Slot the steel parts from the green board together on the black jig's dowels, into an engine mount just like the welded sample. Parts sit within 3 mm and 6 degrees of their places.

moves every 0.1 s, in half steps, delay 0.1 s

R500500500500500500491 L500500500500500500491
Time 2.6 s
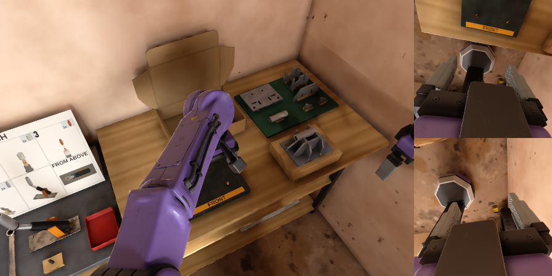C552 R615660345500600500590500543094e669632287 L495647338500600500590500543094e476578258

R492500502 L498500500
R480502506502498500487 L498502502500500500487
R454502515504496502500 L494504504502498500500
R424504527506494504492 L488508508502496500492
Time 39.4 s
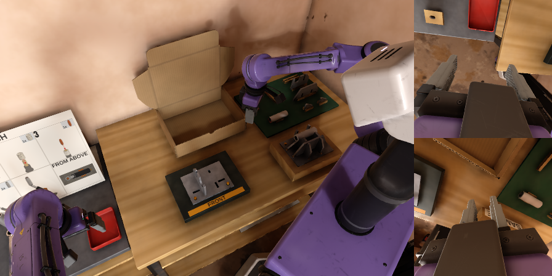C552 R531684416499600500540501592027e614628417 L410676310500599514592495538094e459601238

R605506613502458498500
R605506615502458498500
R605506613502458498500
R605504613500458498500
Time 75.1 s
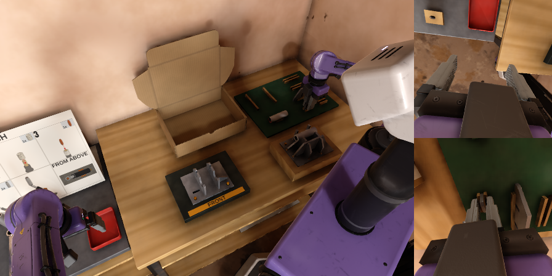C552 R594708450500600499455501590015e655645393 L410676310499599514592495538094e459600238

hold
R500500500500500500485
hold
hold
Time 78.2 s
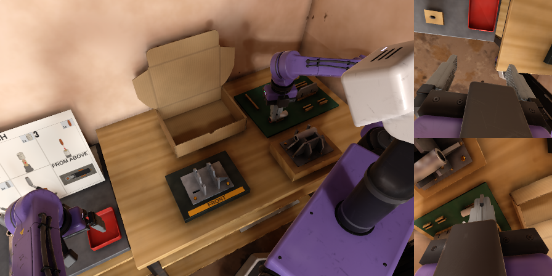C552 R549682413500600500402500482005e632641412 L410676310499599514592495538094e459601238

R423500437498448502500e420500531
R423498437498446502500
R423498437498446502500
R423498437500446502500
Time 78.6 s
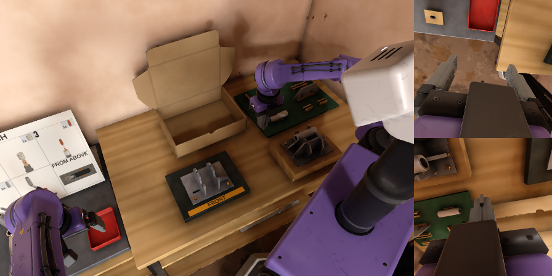C552 R538682405500600500409501458005e618640418 L410676310499599514592495538094e459600238

R423500437500448502500
R423500437500448500500
R425500435500448500500e402506505
R425498437500448500500e398510499
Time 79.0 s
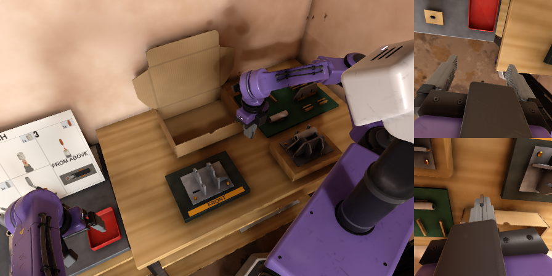C552 R525682393500600500427500431005e603640420 L410676310499599514592495538094e459600238

R423498437500448502500
R423498437500448502500
R423500435500446502500
R423500435500446502500
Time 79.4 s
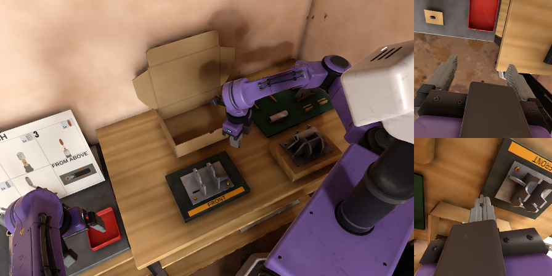C552 R513682384500600500450500414005e587641420 L410676310499599514592495538094e459600238

R423500437500446502500e402518471
R423500437500448502500
R425500437500448502500
R425500437500448502500
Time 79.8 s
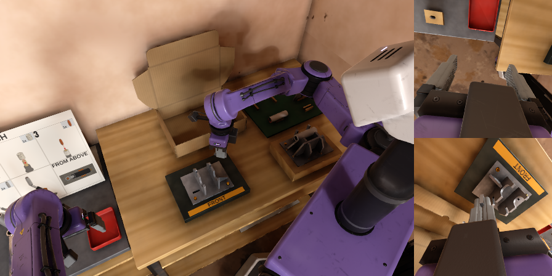C552 R500682374500600500477500403005e572642415 L410676310499599514592495538094e459601238

R425502437500448502500e417520453
R423506437500448502500e415526445
R425516439500446502500e419532441
R429526441500446502500e427540439
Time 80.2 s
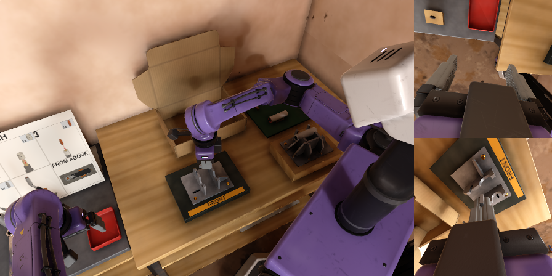C552 R489682364500600500505500400005e558645408 L410676310499599514592495538094e460601238

R445546451500446502500e449554449
R462566466500450502500e469570460
R486580484500464502500e492574478
R504582498500478500500e510570492
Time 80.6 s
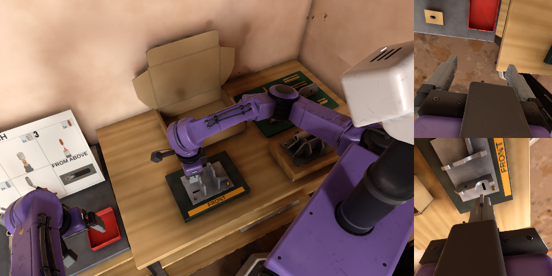C552 R479688355500600500534500406005e548652399 L410676310499599514592495538094e459600238

R512570506
R514552506
R510532502
hold
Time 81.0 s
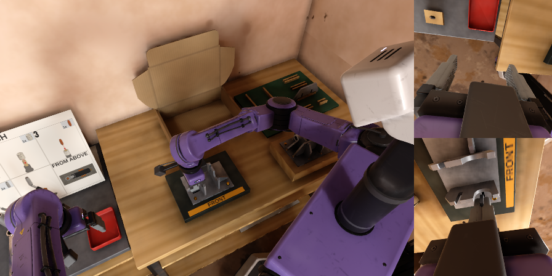C552 R479699355500600500543500410005e549662399 L410676311499599514592495538094e459601238

hold
R500500502
hold
hold
hold
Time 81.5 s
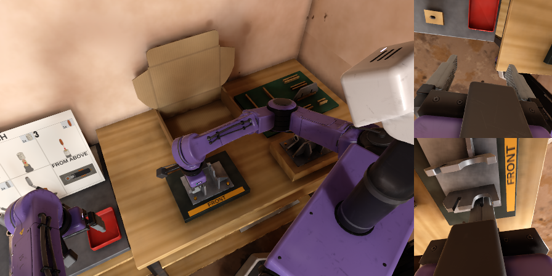C552 R480701355500600500543500410005e550663399 L410676310499599514592495538094e459601238

R502502502
R504504502
R506506502
R504508502
R504508502
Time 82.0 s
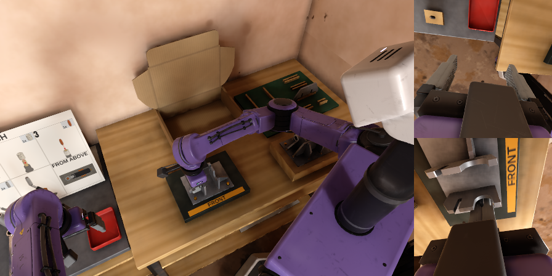C552 R480702355500600500543500410005e551663399 L410676310500599514592495538094e459601238

R502508500
R500508500
R500510498
R500510500
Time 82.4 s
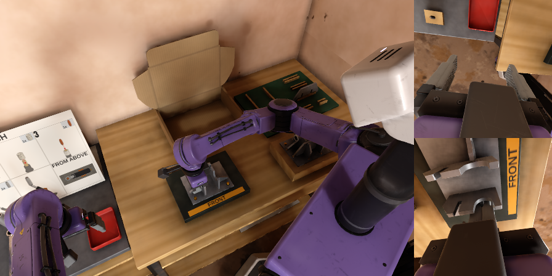C552 R481703356500600500543500410005e551664399 L410676310499599514592495538094e459601238

R500510500
hold
hold
hold
R500502500500500502514
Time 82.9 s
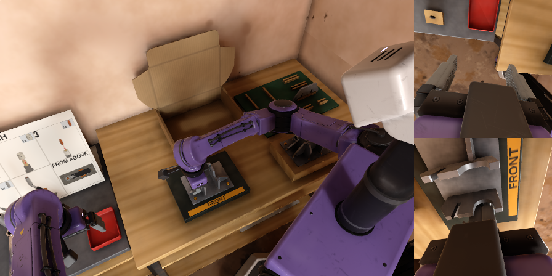C552 R481705356500600500543500409005e551665399 L410676310499599514592495538094e459601238

hold
hold
hold
hold
